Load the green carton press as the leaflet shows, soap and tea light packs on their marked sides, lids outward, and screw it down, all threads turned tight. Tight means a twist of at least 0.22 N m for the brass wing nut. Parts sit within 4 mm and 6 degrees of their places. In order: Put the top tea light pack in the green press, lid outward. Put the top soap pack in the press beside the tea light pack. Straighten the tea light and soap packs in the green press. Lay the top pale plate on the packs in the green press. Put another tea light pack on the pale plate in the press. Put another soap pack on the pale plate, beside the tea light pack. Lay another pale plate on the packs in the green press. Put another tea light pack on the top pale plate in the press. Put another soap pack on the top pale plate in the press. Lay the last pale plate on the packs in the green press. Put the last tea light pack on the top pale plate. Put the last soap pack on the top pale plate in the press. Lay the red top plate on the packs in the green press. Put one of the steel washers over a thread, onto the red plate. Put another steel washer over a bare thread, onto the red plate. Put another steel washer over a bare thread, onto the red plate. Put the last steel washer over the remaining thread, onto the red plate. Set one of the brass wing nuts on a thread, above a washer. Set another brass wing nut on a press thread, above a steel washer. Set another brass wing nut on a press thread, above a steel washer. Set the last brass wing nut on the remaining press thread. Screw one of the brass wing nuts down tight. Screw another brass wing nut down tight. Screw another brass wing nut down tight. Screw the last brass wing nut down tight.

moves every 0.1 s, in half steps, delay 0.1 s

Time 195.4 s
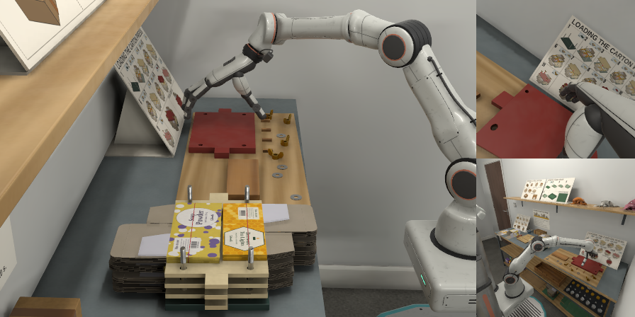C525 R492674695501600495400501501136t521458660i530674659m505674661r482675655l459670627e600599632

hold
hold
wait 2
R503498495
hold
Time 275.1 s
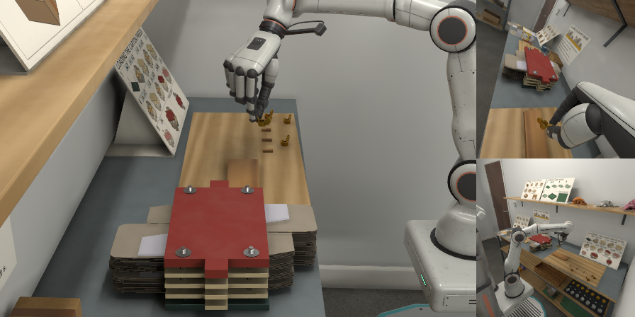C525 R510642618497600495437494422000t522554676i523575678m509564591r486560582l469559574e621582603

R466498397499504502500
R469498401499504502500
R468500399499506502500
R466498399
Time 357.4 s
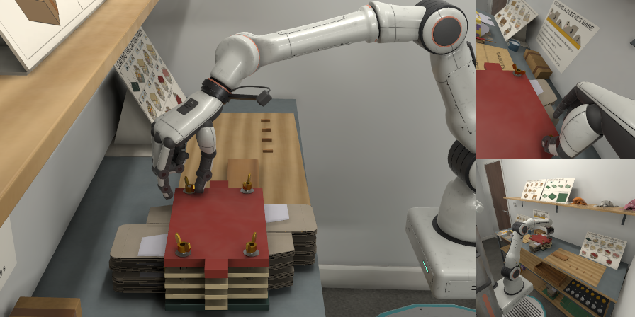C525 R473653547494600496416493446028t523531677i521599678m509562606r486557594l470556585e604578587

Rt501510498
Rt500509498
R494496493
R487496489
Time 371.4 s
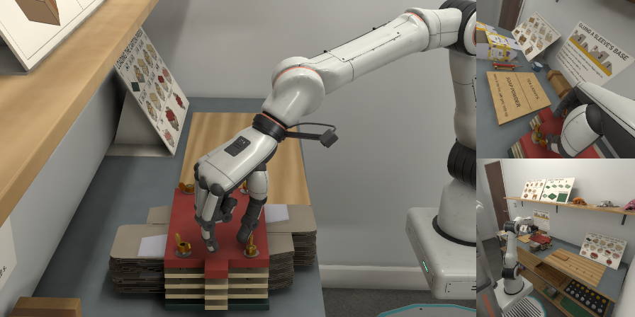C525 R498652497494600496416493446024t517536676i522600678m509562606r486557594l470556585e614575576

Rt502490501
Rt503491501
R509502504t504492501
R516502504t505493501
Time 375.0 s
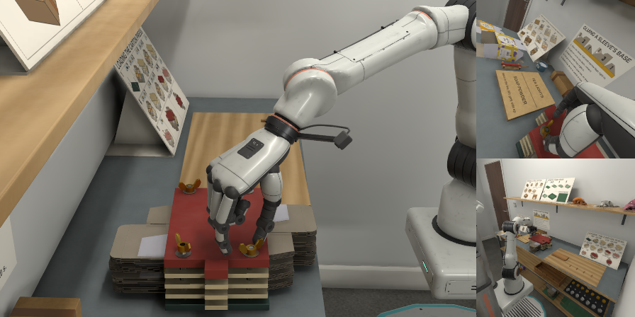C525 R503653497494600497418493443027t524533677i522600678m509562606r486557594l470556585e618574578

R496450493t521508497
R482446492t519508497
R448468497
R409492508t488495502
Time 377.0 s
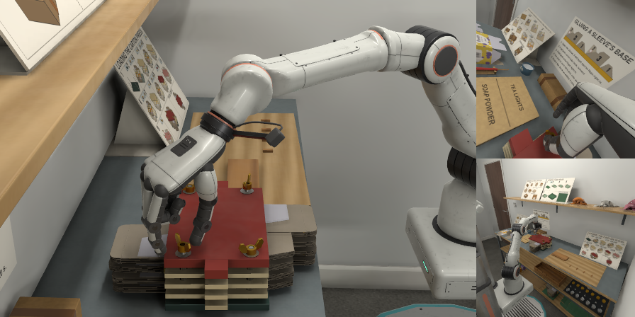C525 R475651491495600496416493446027t521533677i522600678m509562606r486557594l470556585e594588567

R483498475
R474498480
R465498490t501503499
R458498506t501504499
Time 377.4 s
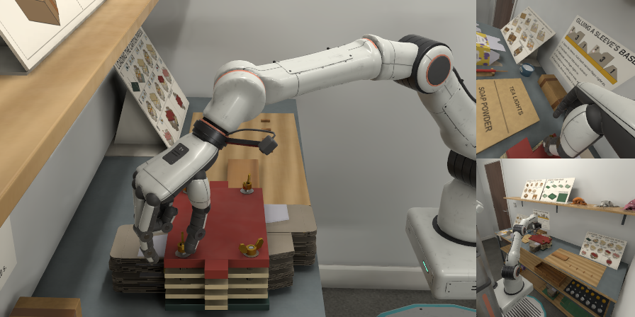C525 R472651487495600497416494446030t521530677i522600678m509562606r486557594l470556585e590592564

R465498525t500505499
R477496539
R495496547t497503500
R514498546t496501500
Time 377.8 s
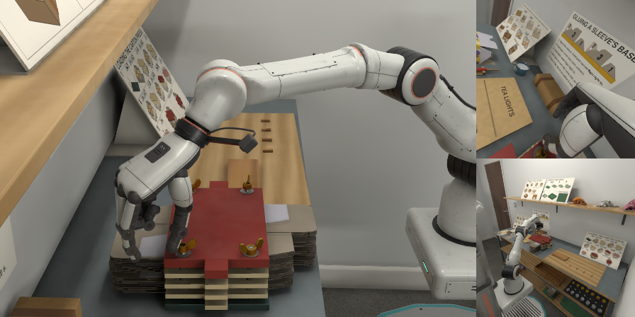C525 R464651491495600496416494446025t525535676i522600678m509562606r486557594l470556585e586595565

R530498536t495498500
R542500518t496496500
R545500499t498494501
R540498479t499494501
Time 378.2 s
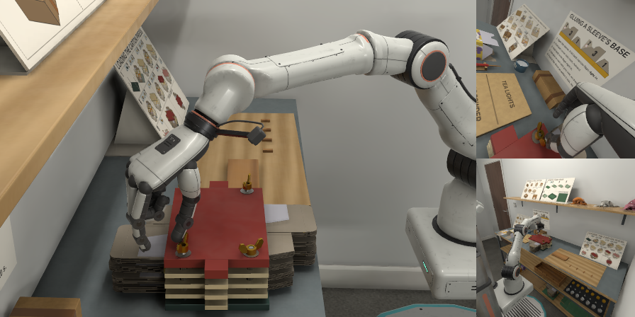C525 R471651497494600496416493446023t519537676i522600678m509562606r486557594l470556585e593587569

R527498466t501495501
R510498458t503496500
R490498461t504499500
R474498470t505501500
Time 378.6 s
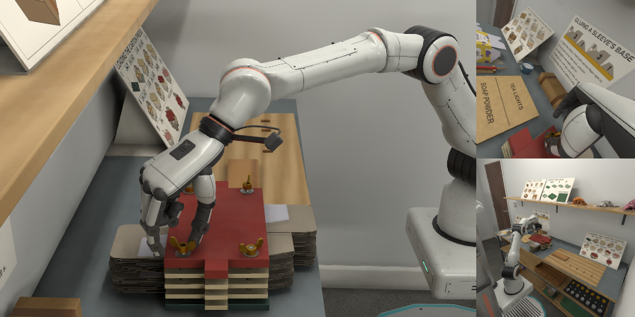C525 R475651489494600496416493446032t518528677i522600678m509562606r486557594l470556585e593589565

R461498485t504504500
R459498502t503506500
R465496523t501507500
R475496539t499506499
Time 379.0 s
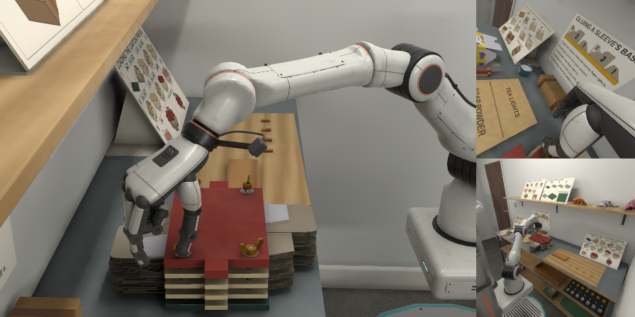C525 R467652487495600497416494446030t524530677i522600678m509562606r486557594l470556585e585597562

R493496547t497505499
R511498545
R528498536t494500500
R541500523t495496500
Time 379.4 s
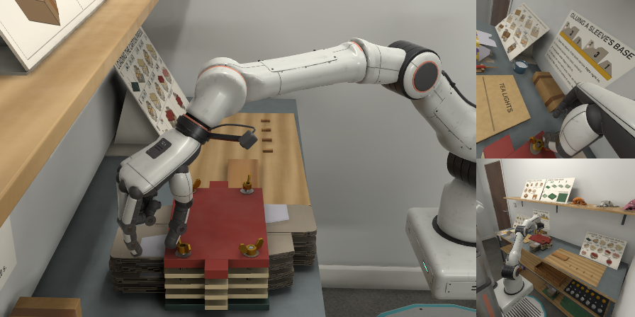C525 R465651494495600496416493446022t525538676i522600678m509562606r486557594l470556585e587593566

R546500501t497494501
R543500483t499493501
R529498468t501494501
R511498460t502495501
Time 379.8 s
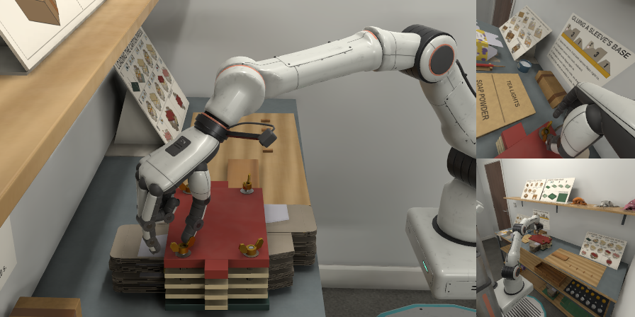C525 R474652494494600496416493446026t517534676i522600678m509562606r486557594l470556585e595587568

R492498459t504498501
R477498467
R465498484t505504500
R459496500t503506499
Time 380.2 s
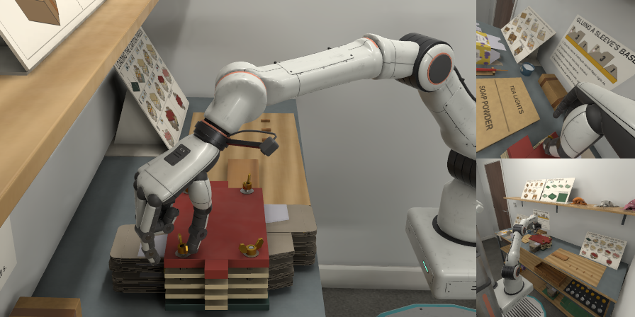C525 R472652487495600497416494446033t520527678i522600678m509562606r486557594l470556585e591591564

R464496521t501507499
R472498538t499507499
R491496546t497506499
R508498548
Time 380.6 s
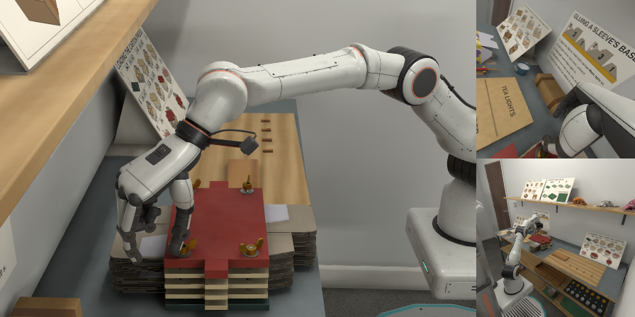C525 R465652490495600496416494446028t526532677i522600678m509562606r486557594l470556585e585597563

R526498539t494500499
R539500525t494497500
R546498503t496494501
R541498483t499493501
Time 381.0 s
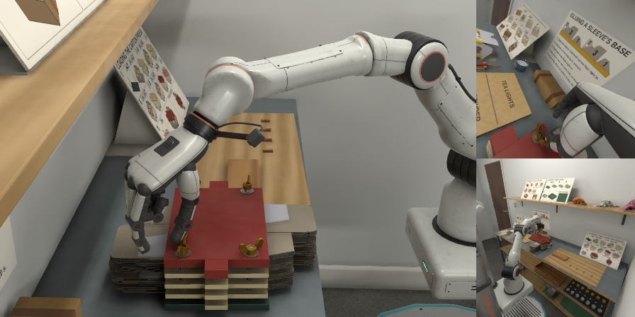C525 R470652497494600496416493446022t519538675i522600678m509562606r486557594l470556585e593588569

R529498468t501494501
R514498459t503495501
R496498460
R477498467t505500500
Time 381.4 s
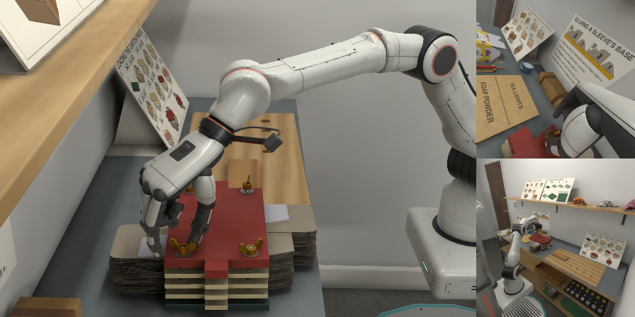C525 R475652490494600496416493446031t517529677i522600678m509562606r486557594l470556585e593589565

R463498483t505503500
R458498498t504505500
R464498520t501507500
R474498536t499507499
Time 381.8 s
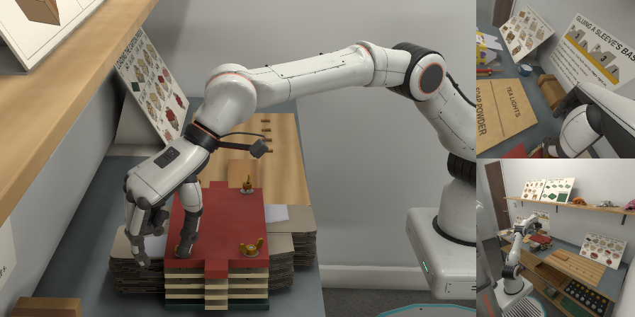C525 R467652487495600497416494446031t524529677i522600678m509562606r486557594l470556585e585596562

R489496544t497505499
R507496546
R526498539t494500500
R536500528t494497500
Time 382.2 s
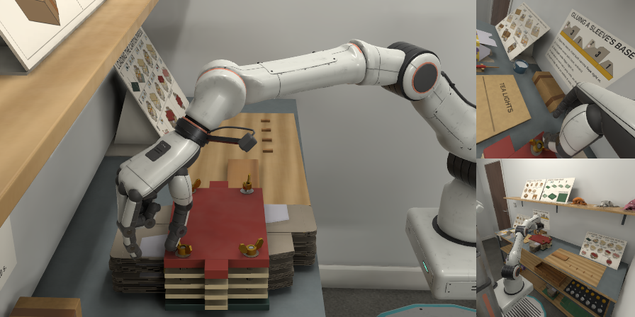C525 R466652495494600496416493446022t524538676i522600678m509562606r486557594l470556585e589592567

R529500515t496495501
Rt499494501
Rt500494501
hold
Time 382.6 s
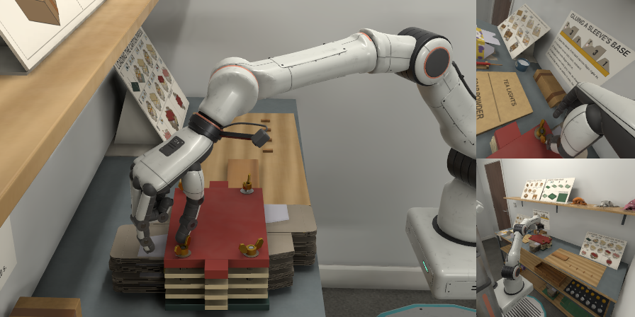C525 R470653498494600496416493446024t519536676i522600678m509562606r486557594l470556585e592589569

R506496500t502496500
R521496493
R532498481t503498500
R529496468t503498500
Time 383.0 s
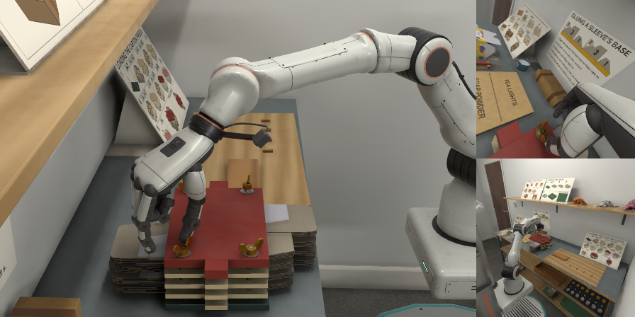C525 R472652496494600496416493446028t519532676i522600678m509562606r486557594l470556585e594587569

R517498461t504499501
R496498460
R479498466t504502500
R465498482t503505500
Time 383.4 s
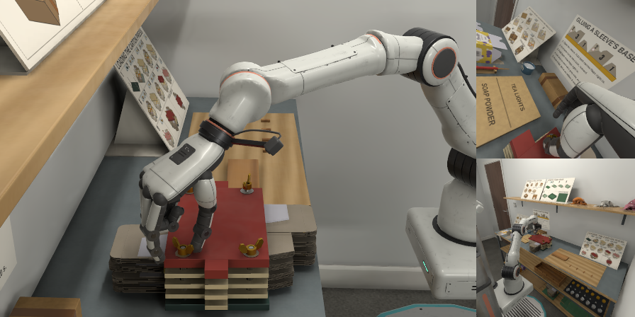C525 R474653488495600496416493446032t521528677i522600678m509562606r486557594l470556585e591591564

R460498496t502506499
R464498513t501507499
R472498521t499506499
R484496525t498504499
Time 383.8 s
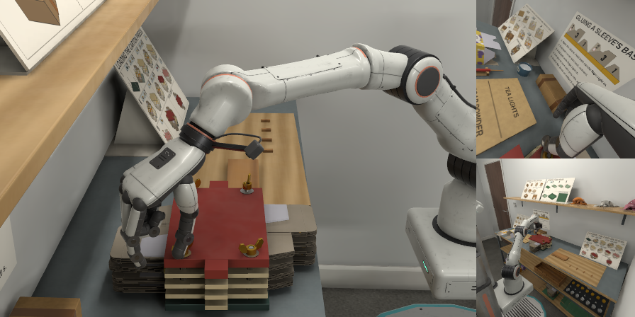C525 R467653487495600497416494446029t525531677i522600678m509562606r486557594l470556585e586596562

R493496520t496502500
Rt495501500
Rt495499500
R501498504t495498500
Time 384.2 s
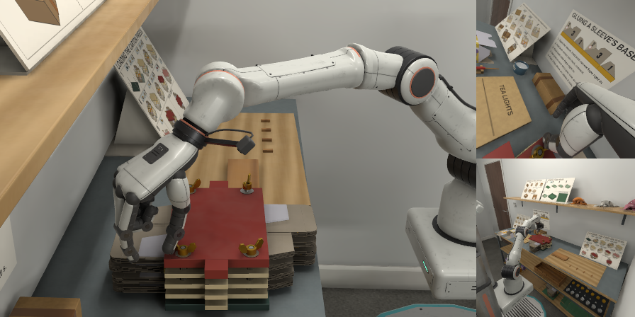C525 R464653490495600496416493446024t524536676i522600678m509562606r486557594l470556585e584597563

hold
Rt496497500
Rt496496500
hold
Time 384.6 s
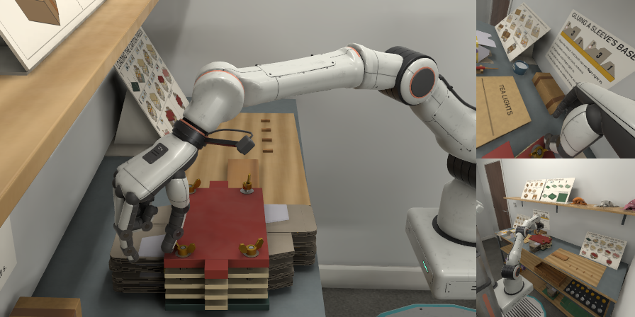C525 R464653490494600496416493446025t521535676i522600678m509562606r486557594l470556585e584597563

R503498505t497496501
R503498514
R503500522
R506500525t498496500
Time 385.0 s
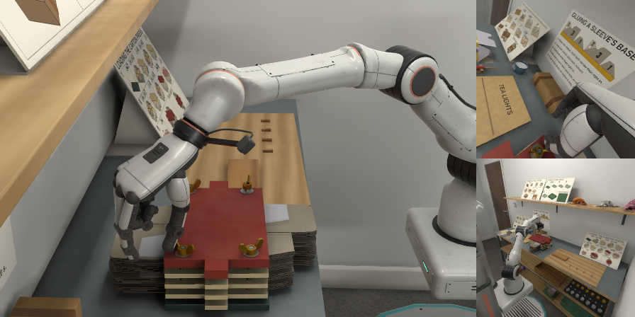C525 R464653492494600496416493446026t521534677i522600678m509562606r486557594l470556585e585595565

R509500520
hold
Rt498493500
hold
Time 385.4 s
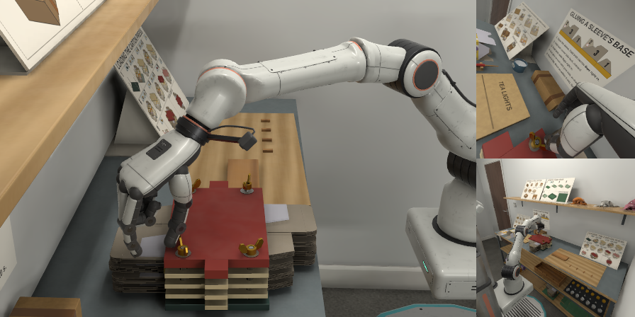C525 R465653495494600496416493446025t521535676i522600678m509562606r486557594l470556585e587594566

Rt498493501
R503498503t499493501
R505498505t499493501
R511498510t499493501
